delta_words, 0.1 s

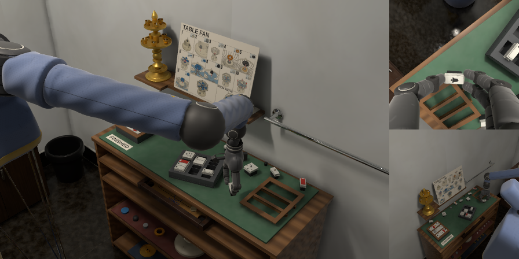R 136 1123 1266, 0 100 1, -13 -1 99, 38, tips 0 -31 176, 15 30 178, -15 30 178. Base. Camera 1238, -1 56 83, 100 1 0

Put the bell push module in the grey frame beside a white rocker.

R left 30 away 41 ccw 23 tipleft 1 close 14t500516495i500485496m500486496
